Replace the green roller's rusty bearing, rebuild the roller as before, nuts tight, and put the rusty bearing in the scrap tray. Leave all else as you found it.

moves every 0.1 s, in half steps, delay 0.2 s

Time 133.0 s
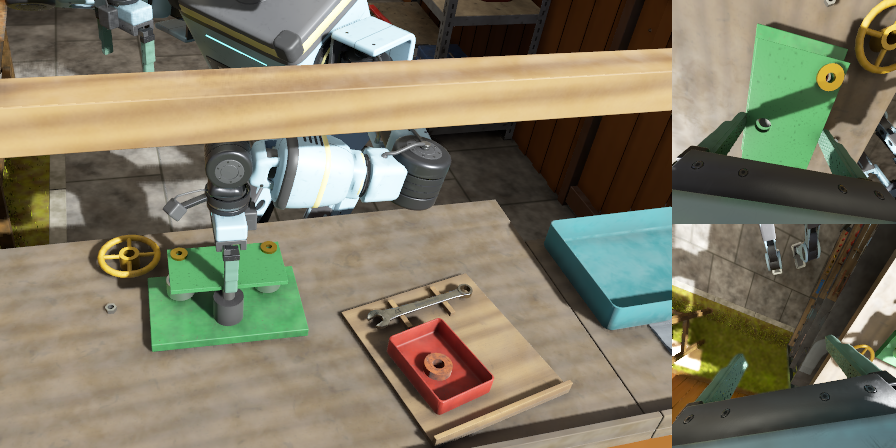C539 R416685586501600500578499437110e359667625 L475720483500600500478500598099e548678502

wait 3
L500494503
L500498503
L500502500
L500504500
L500504500
L502504501
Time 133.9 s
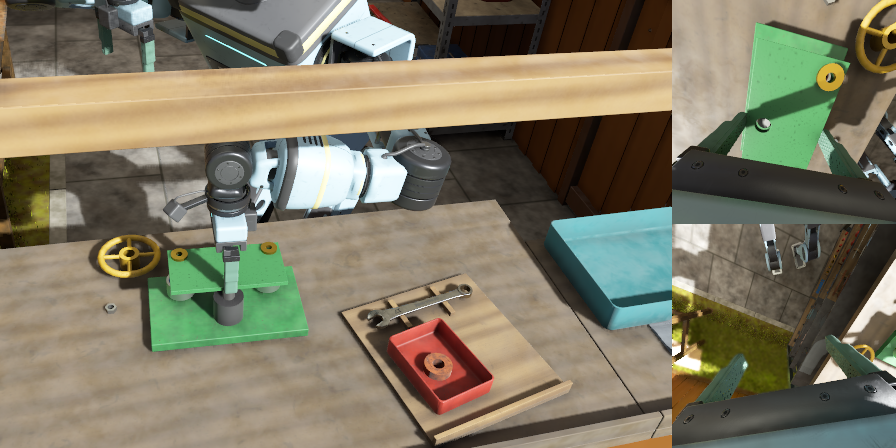C539 R416685586501600500578499437110e359667625 L475721483500600500478500598099e548678502

L502502501
L500502500
L500502500
L500504500
L500504500
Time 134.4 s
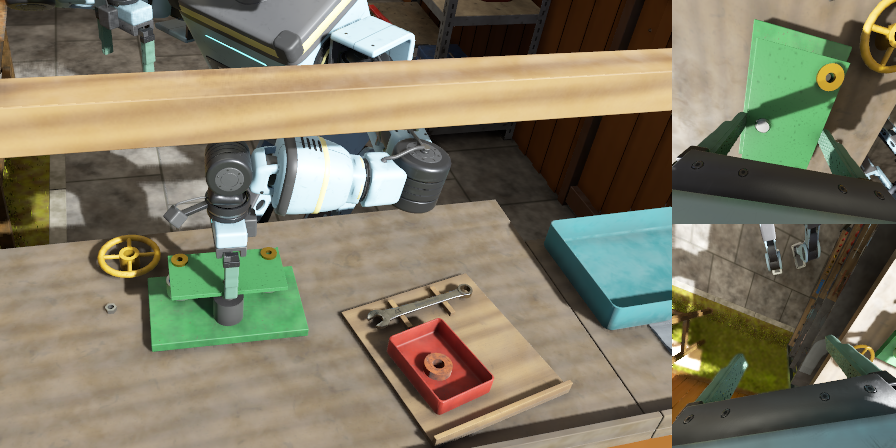C539 R416685586501600500578499437110e359667625 L475724483500600500478500598099e548680502

L500502500
L500502500
L502504501
L502504501
L500502500
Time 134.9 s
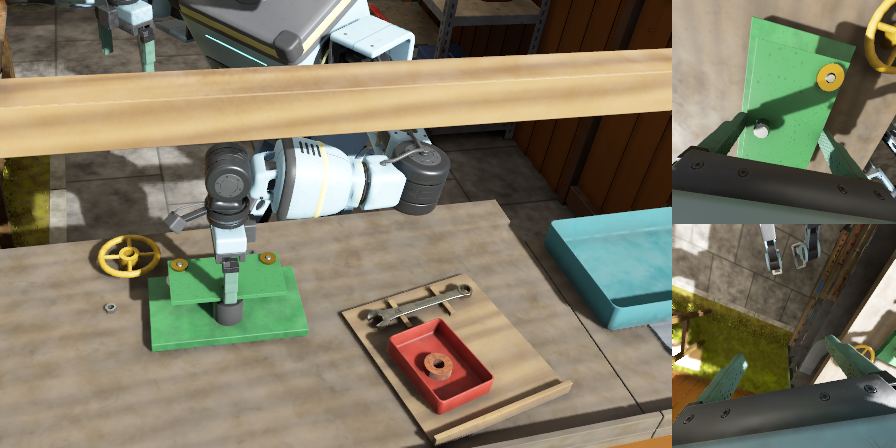C539 R416685586501600500578499437110e359667625 L474727483500600500478500598099e548681502

L500502500
hold
hold
L500502500499500502511
hold
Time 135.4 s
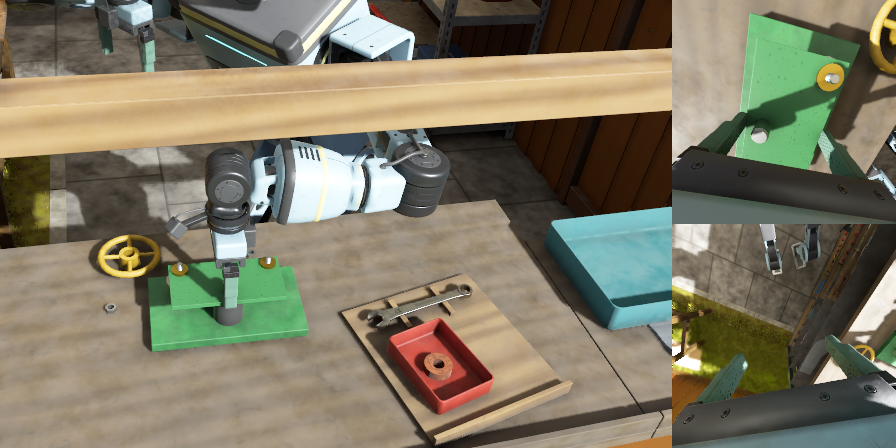C539 R416685586501600500578499437110e359667625 L475729483500600500478500598099e549682502

hold
hold
hold
hold
L502466501
L497434500
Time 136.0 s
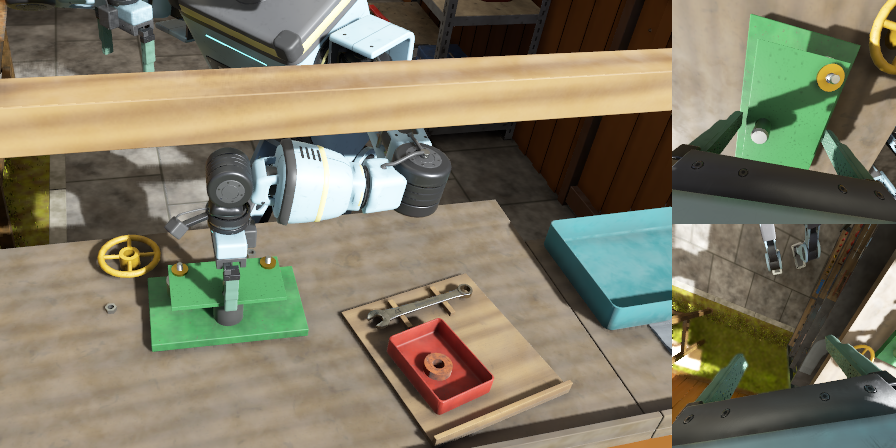C539 R416685586501600500578499437110e359667625 L475730483499600500478500598110e549682502

L478422499e472464495
L455436497501502498500
L420468494501504498500
L393504492
L377522490500504500500
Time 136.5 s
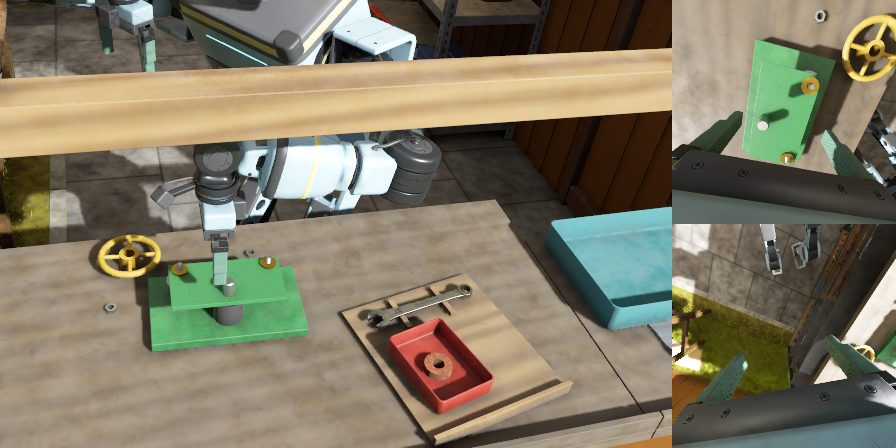C539 R416685586501600500578499437110e359667625 L468714482500600500479500598110e543676501

L375528489
L379534490497504500500
L388542491497504500500
L416560494
L449578495
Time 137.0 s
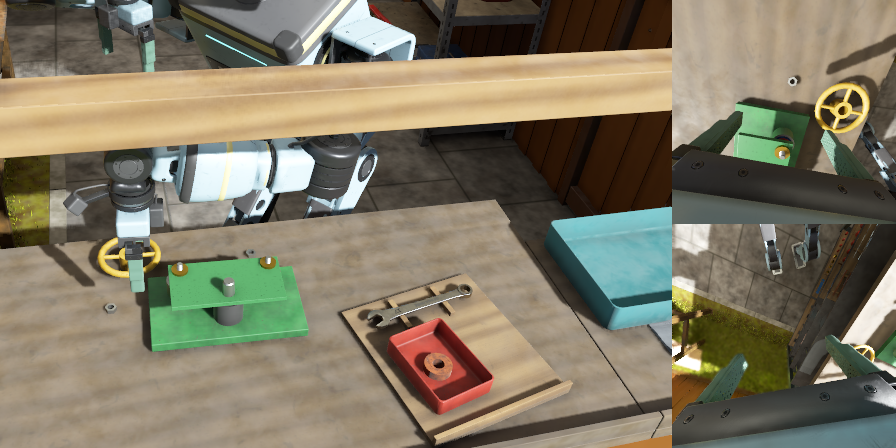C539 R416685586501600500578499437110e360667625 L436721480500600500482500598110e512676502

L479578495
L495562496
L498534499
L500512500
L500500500
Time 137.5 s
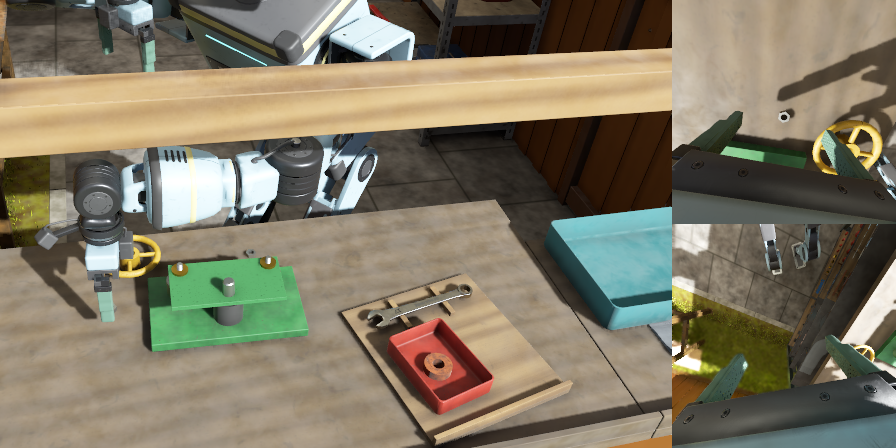C539 R416685586501600500578499437110e360667625 L426738480500600500483500599110e498684507

hold
L500504500500500500460
L500516500500500500460
L498530499500500500460
L498534499500498500460
L498530499500498500460
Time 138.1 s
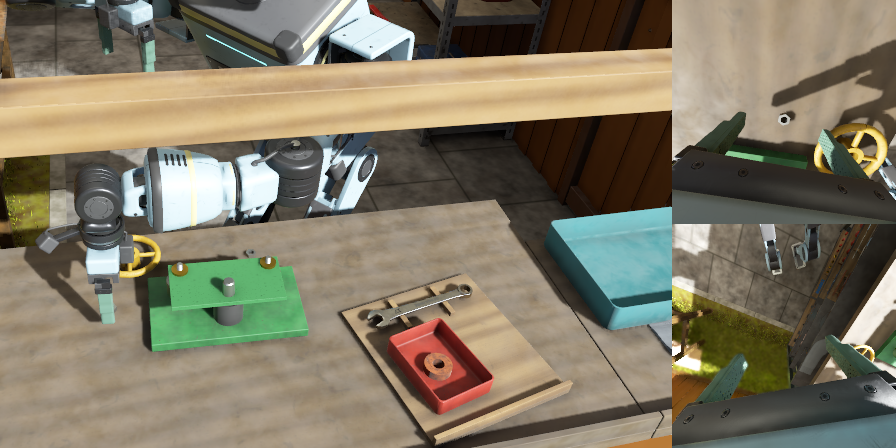C539 R416685586501600500578499437110e359667625 L426740480500600500483500599095e498685507

L500516500500500500461
L500506500
hold
hold
L500500500500500500473
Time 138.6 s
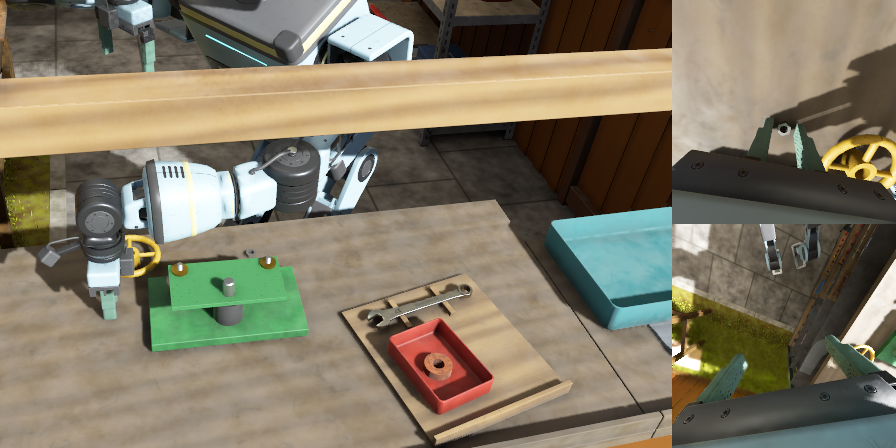C539 R416685586501600500578499437110e359667625 L426746480500600500482500598027e498688507

hold
hold
hold
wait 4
L506468502500486500500
L515438503500466500500
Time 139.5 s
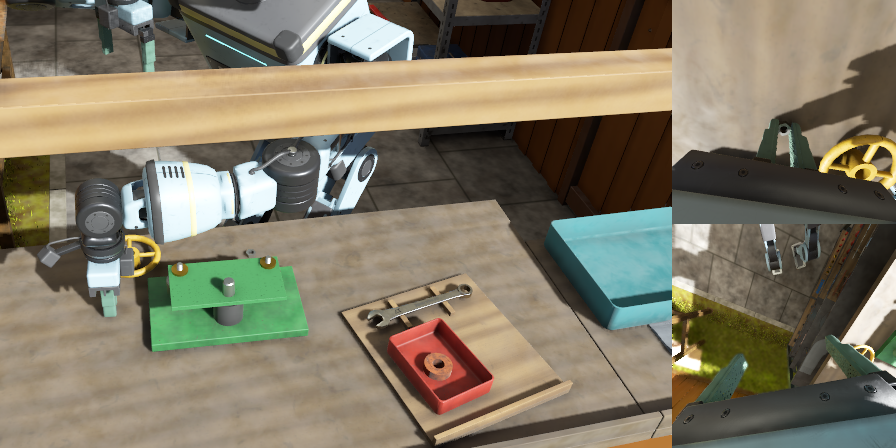C539 R416685586501600500578499437110e359667625 L426746480500600500482500598016e498688507

L527428507502438501500
L539440511502414501500
L546450511502398501500
L548456512503392500500e554478487
L547462514503392500500e550478489
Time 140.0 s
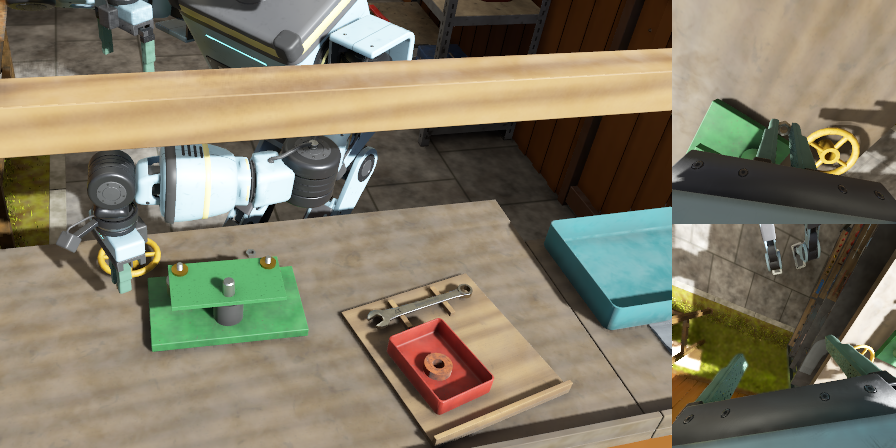C539 R416685586501600500578499437110e359667625 L433732481500600499435500576016e505683504

L547460514501392498500
L548462515501390498500
L548462512502390501500
L546474511502394501500
L543486512503402500500
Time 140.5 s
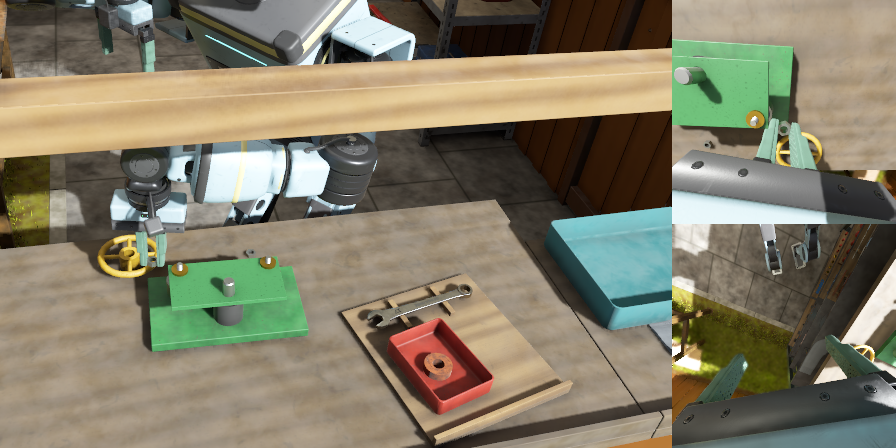C539 R416685586501600500578499437110e359667625 L445721485500600500401500486016e518678501

L533512509501420498500
L523534506500442500500
L512528504500468500500
L504506501502488501500
hold
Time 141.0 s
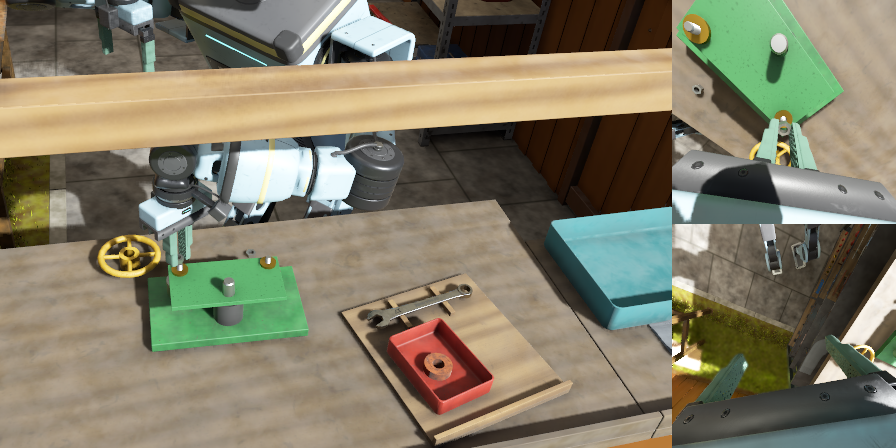C539 R416685586501600500578499437110e359667625 L455723487500600500436500424016e529679500

hold
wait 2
L500502500
L500504500
L500508500
L500510500
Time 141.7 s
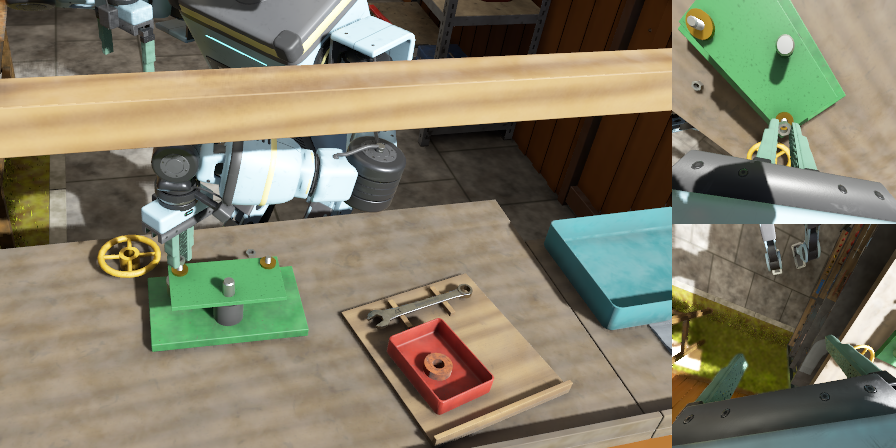C539 R416685586501600500578499437110e359667625 L455723487500600500437500422016e530679500

L500510500
L500508500
hold
L500502500
hold
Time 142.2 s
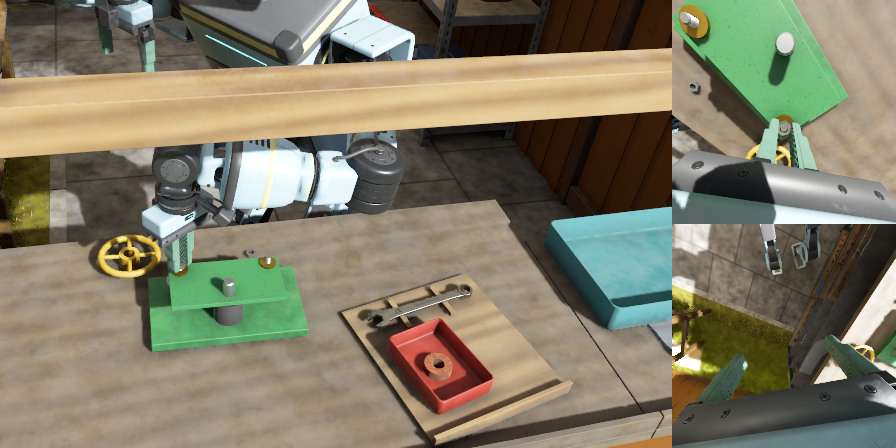C539 R416685586501600500578499437110e360667625 L455725487500600500437500422016e530680500

hold
L500502500498546499500
L500502500498592499500e500494500
L500502500498610499500
L500502500498610499500
L500502500498612499500
L500502500500610500500
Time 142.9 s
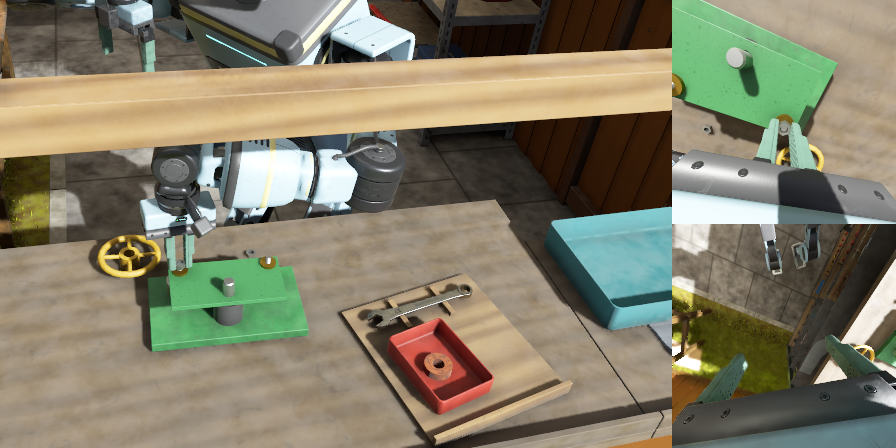C539 R416685586501600500578499437110e359667625 L455725487500600500403500475016e530680500

L502502501500610500500
L502502501498610499500
L502502501498612499500e500494500
L502502501498612499500
L503502500498612499500
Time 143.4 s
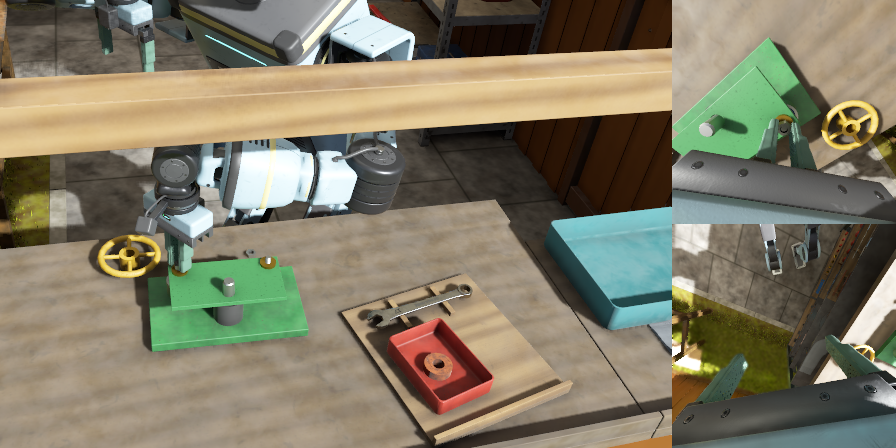C539 R416685586501600500578499437110e359667625 L455725487500600500428500569016e530680500

L503502500498612499500
L503502500500610497500
L503500500500610497500
L503500500498610499500
L501500498498610499500e500494500
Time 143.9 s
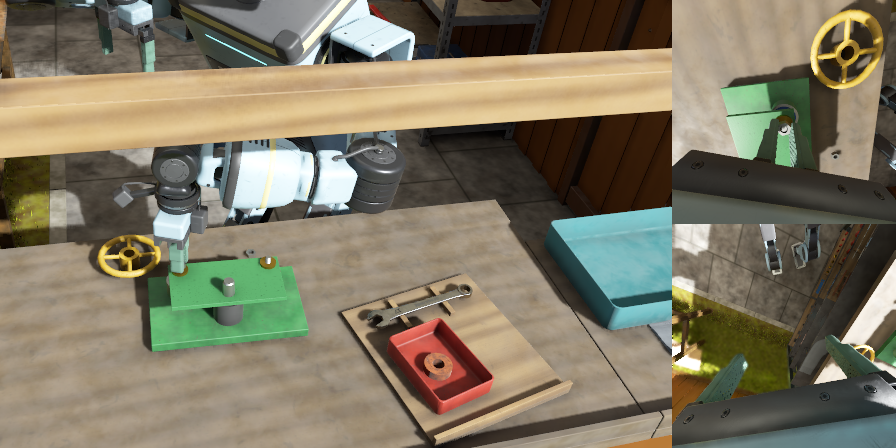C539 R416685586501600500578499437110e359667625 L455725487500600500523500597016e530680500

L501500498498610499500
L501500498498610499500
L501500498498610499500
L501500498498610499500
L501500498498612499500
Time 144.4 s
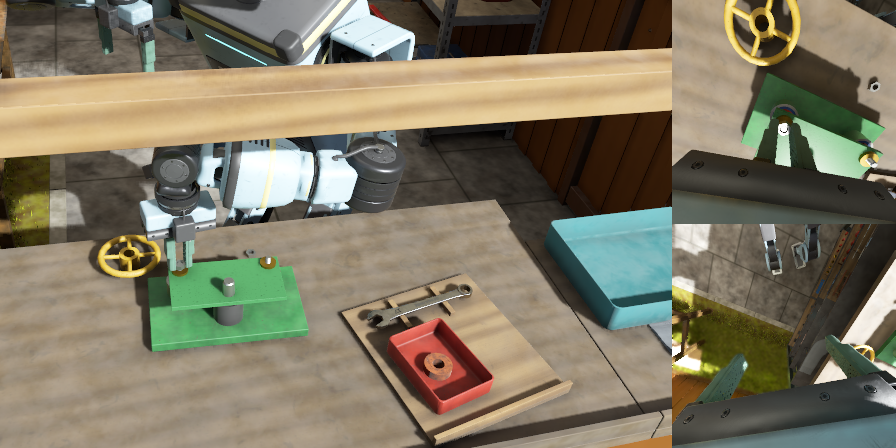C539 R416685586501600500578499437110e359667625 L455725487500600500595500531016e530680500

L501500498498610499500
L501500498498610499500e500494500
L501500498498610499500
L501500498498612499500
L501500498498604499500
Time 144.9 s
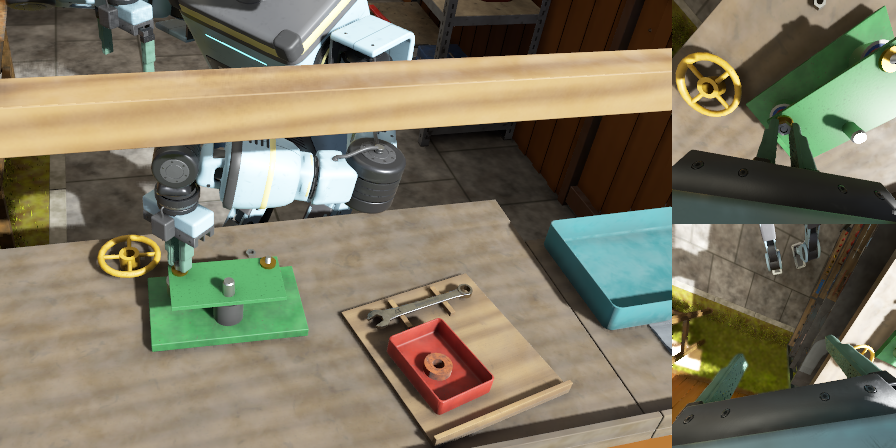C539 R416685586501600500578499437110e359667625 L455725487500600500576500435016e530680500

L501500498498566499500
hold
hold
hold
L500500500500500500511
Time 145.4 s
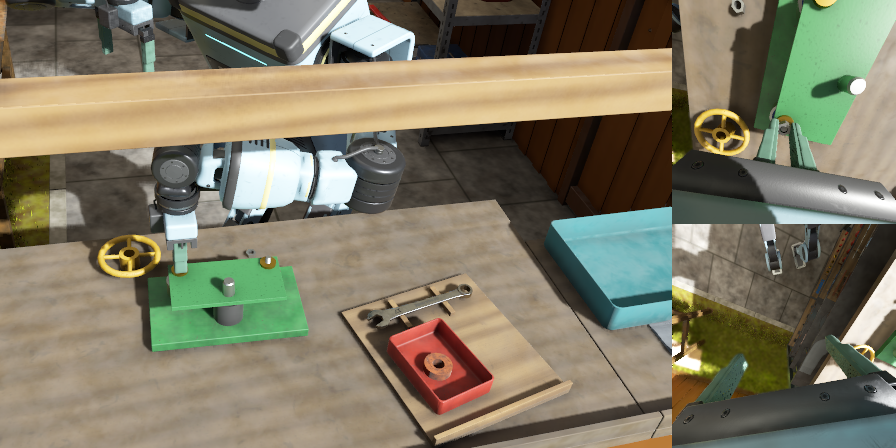C539 R416685586501600500578499437110e359667625 L455725487500600500525500403016e530680500

hold
hold
hold
L500500500500474500500
L500500500500428500500
L500500500500394500500e500494500
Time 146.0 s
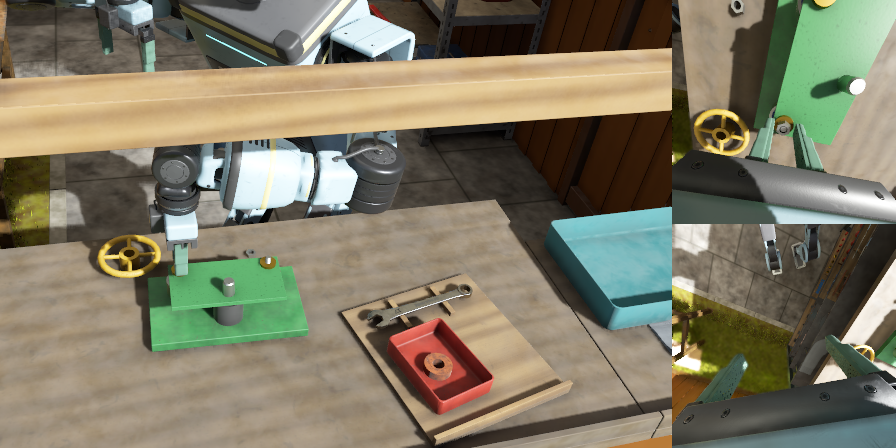C539 R416685586501600500578499437110e359667625 L455725487500600500525500403027e530680500

L500500500500384500500
L500498500500382500500
L500500500502382501500
L500500500502384501500
L500500500502384501500
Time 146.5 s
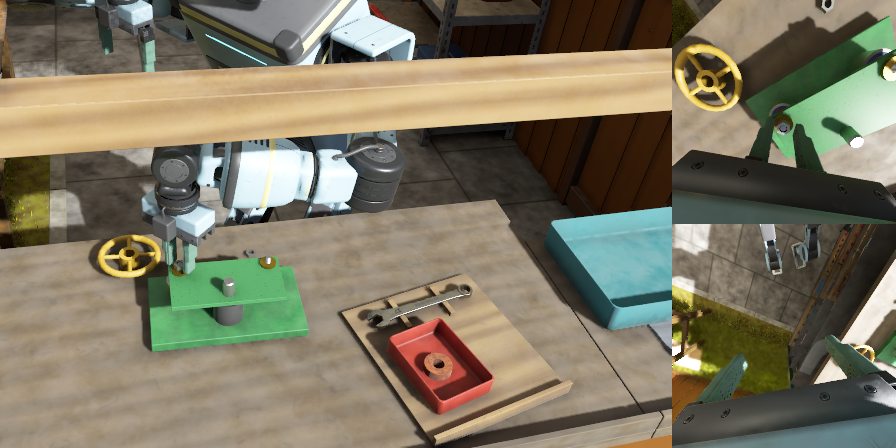C539 R416685586501600500578499437110e359667625 L455725487501600500591499459027e530680500

L500500500500384500500e500498500
L500500500500382500500
L500500500500382500500
L500500500502382501500
L500500500502384501500e503494500
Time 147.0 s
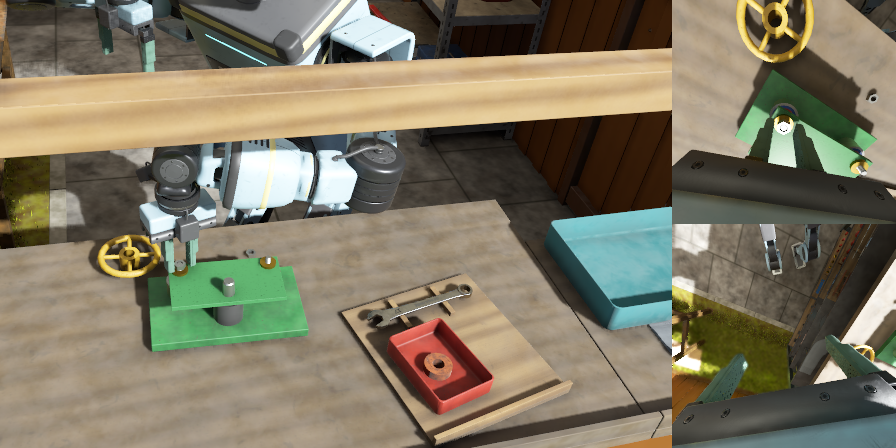C539 R416685586501600500578499437110e359667625 L455725487500600500579500562027e530680500

L500500500500382500500
L500500500500384500500
L500500500500382500500
L500502500502384501500
L500500500502384501500
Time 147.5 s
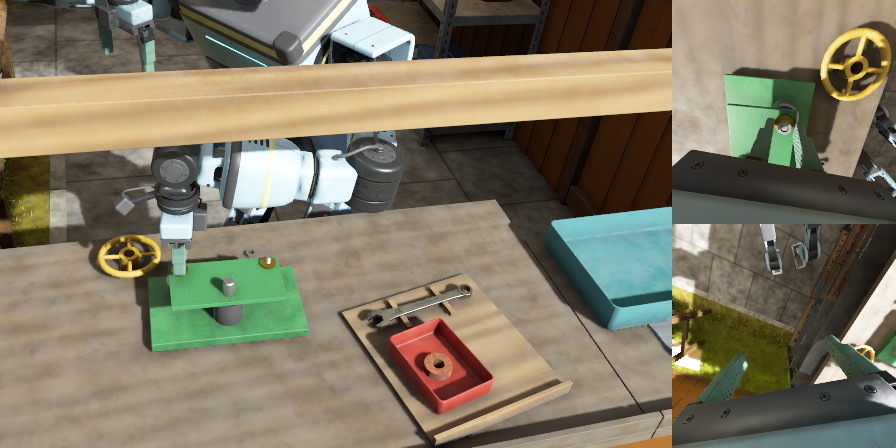C539 R416685586501600500578499437110e360667625 L455725487500600500481500598027e530680500

L500500500500382500500
L500500500500382500500e500494500
L499500502500382500500
L500500500502382501500
L500500500502382501500
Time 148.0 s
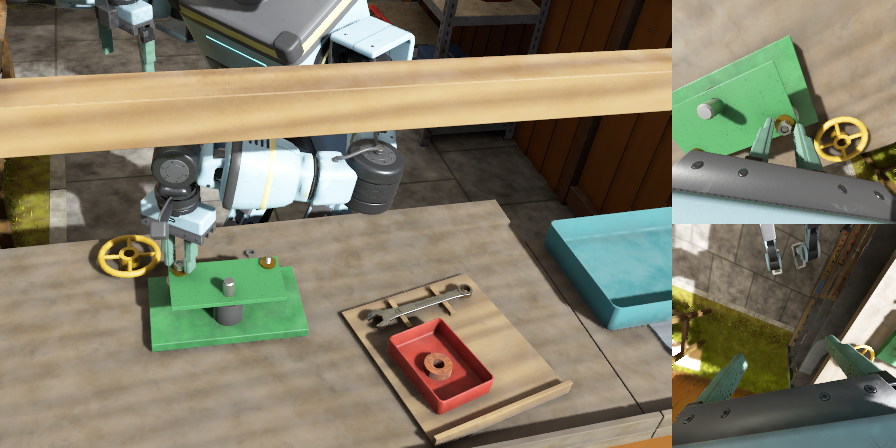C539 R416685586501600500578499437110e360667625 L455725487500600500404500529027e530680500

L500500500500382500500
L500500500500410500500
L500500500500456500500
L500500500500488500500
hold
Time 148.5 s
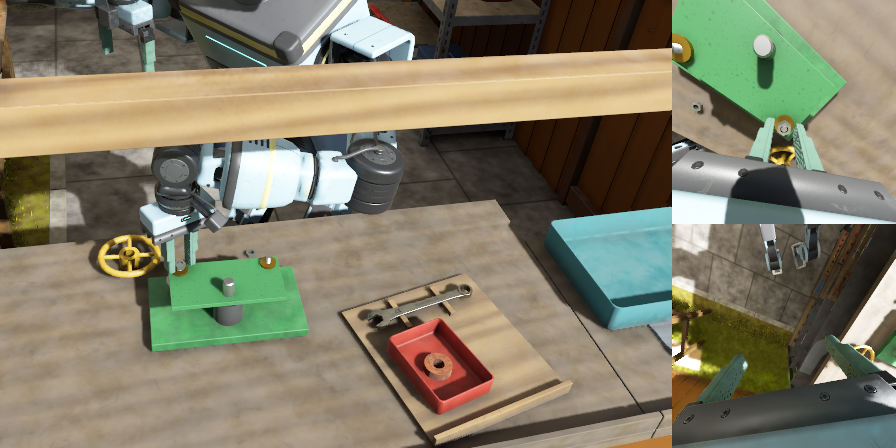C539 R416685586501600500578499437110e360667625 L455725487500600500425500434027e530680500

hold
L500500500500500500473
hold
hold
hold
